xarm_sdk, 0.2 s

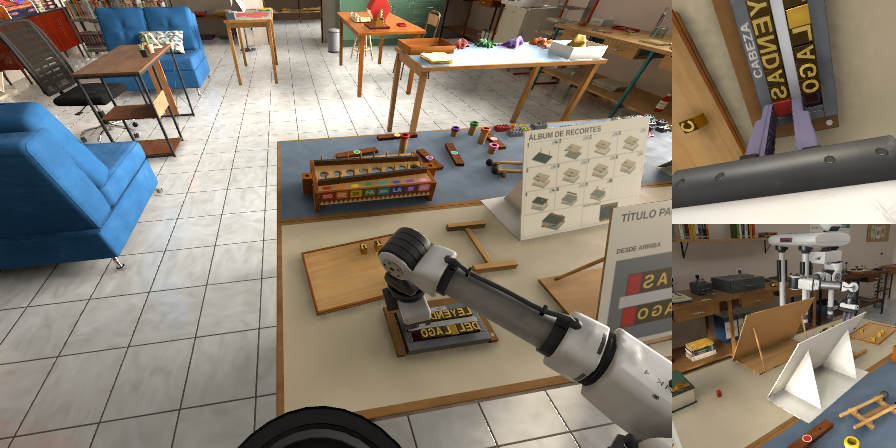R 529 -208 41, 1 -22 -98, -100 0 -1, 19. Base. Head -8 43. Camera 252 -12 597, 72 -10 -69, -14 -99 0
arm.set_servo_cartesian([528.7, -208.4, 40.8, -179.2, -12.6, -90.0])
arm.set_gripper_position(150)
base.move(0.0, 0.0, 0.0)
head.move(-8.1, 43.3)

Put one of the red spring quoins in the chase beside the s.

arm.set_servo_cartesian([528.8, -208.5, 40.7, -179.2, -12.7, -90.0])
arm.set_gripper_position(266)
base.move(0.0, 0.1, 0.0)
